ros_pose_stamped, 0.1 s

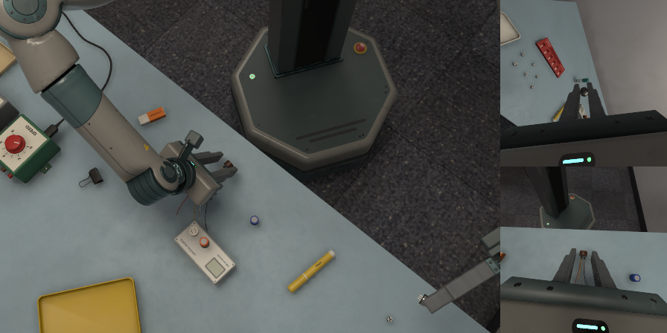R 402 -403 37, -26 52 -82, 90 44 0, 36. L 795 -138 217, 26 -88 -39, 4 -39 92, 17. Camera 772 -440 1122, -31 8 -95, 28 96 -1
right_pose: {position: {x: 0.4020, y: -0.4030, z: 0.0369}, orientation: {x: -0.503, y: -0.810, z: -0.159, w: 0.257}}
right_gripper: {position: 0.0359}
left_pose: {position: {x: 0.7949, y: -0.1379, z: 0.2167}, orientation: {x: 0.829, y: 0.091, z: 0.097, w: 0.543}}
left_gripper: {position: 0.0173}

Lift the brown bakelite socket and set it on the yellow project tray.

right_pose: {position: {x: 0.4007, y: -0.4001, z: 0.0193}, orientation: {x: -0.506, y: -0.808, z: -0.162, w: 0.254}}
left_pose: {position: {x: 0.7945, y: -0.1380, z: 0.2170}, orientation: {x: 0.829, y: 0.090, z: 0.097, w: 0.543}}
left_gripper: {position: 0.0001}
